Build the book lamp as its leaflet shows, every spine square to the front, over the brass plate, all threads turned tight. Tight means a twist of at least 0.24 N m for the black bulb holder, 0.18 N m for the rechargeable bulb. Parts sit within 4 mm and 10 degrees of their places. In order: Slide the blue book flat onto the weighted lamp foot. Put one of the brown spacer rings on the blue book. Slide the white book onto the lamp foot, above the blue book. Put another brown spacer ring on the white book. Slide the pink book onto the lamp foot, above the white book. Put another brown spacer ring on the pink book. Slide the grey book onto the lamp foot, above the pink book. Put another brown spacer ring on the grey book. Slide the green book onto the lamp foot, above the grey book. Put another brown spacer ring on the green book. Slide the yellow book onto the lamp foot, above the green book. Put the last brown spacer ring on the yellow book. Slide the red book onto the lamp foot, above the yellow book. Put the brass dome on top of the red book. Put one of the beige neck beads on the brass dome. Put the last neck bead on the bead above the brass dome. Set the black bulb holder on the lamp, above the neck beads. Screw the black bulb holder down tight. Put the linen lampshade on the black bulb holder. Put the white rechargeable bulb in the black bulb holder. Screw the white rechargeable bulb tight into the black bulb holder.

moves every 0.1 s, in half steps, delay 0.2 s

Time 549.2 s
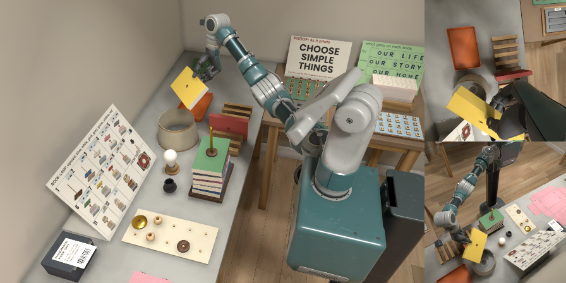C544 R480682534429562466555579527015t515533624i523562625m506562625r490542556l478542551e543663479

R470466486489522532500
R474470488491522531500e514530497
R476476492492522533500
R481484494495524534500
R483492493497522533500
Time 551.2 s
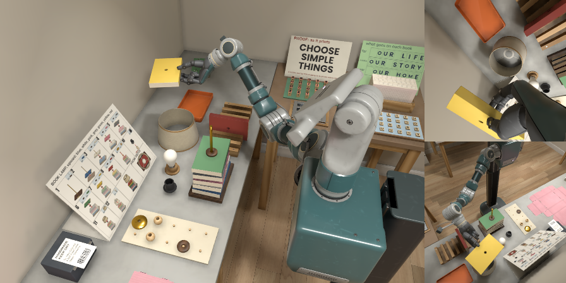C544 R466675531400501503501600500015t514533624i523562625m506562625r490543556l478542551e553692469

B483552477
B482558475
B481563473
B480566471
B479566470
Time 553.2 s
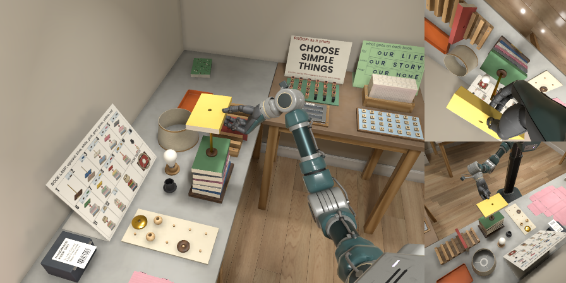C544 R507675465404501528500600500015t514533624i523562625m506562625r490543556l478542551e576692383

Rt503531486m500485493
hold
hold
R504512496500500504500
R508528494500502509500
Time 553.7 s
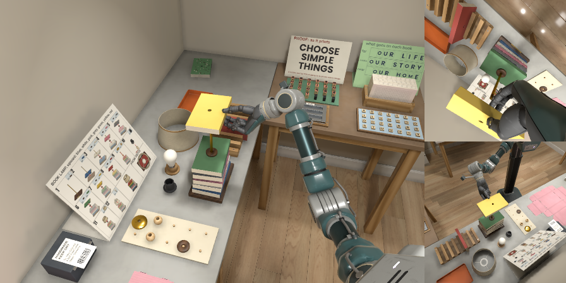C544 R507675464404501528500600500015t514533624i523562625m507562625r490543556l478542551e576692383

R511542495502502513500
R511542495502502513500
R509536495502502513500
R507526496501502511500
R500518496
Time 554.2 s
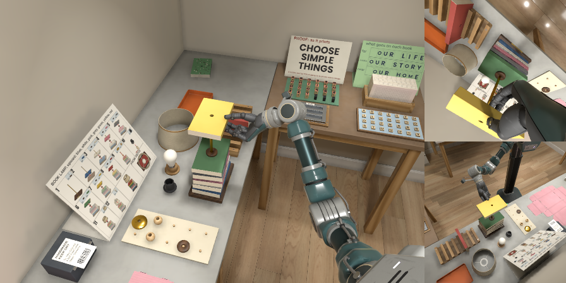C544 R509683464405493529492600500015t514533624i523562625m507563625r490543556l478542551e577701378

R496510496
R494504496
R494502496
R496500496
R496500496
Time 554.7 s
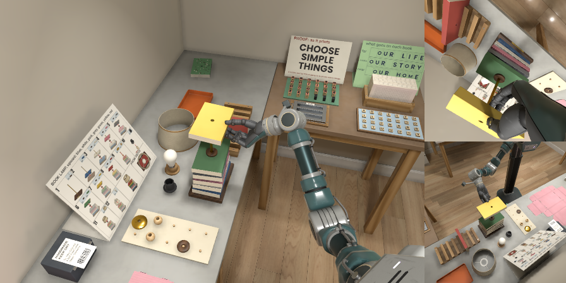C544 R508687464405489530489599500015t514533624i523562625m507563625r490543556l478542551e576703376

R500502496502500495500
R503502496502500490500
R503500496501500493500
hold
R501498497
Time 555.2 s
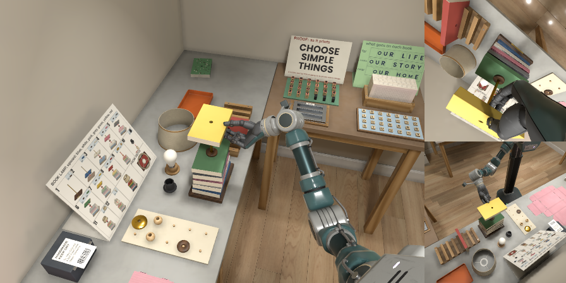C544 R508689464405494530494600501015t514533624i523562625m507563625r490543556l478542551e577703377

hold
R501498497500500500500t502524490i499487495m499488495
R500498496t501509498i500495499m500496499
R500500496t500499500i500501500m500501500
R500502496501500497500i499502500
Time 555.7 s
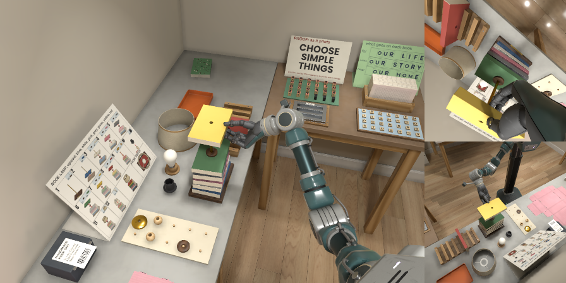C544 R508689464405494530494600500015t514532624i523562625m506562625r490543556l478542551e577702377

R500506496499500494500t500500499i499502500m500502500
R496508497498498487500t500499500i500502500m500502500
R495512498496500484500t500494500i500505500m500505500r500499501l500499501
R497526499495500482500t500489500i500512500m500512500r500500503
R496542497495500482500t501490500i500513499m500513500r500499504l500499504
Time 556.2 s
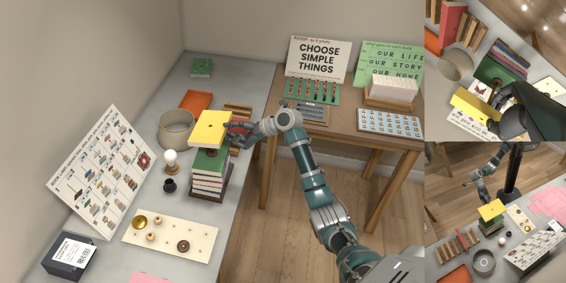C544 R507691464404501529500600499022t514529624i523566626m507566625r490543556l478542551e577701378

R496550497495500482500i501510499m499511500
R495550498496500484500i501505499r500497504l501499506
R497544499496500488500m500499500r500498504
R499536498i500499500m500496500r500498503l501499504
R503530496i500497501m500495500r500500502
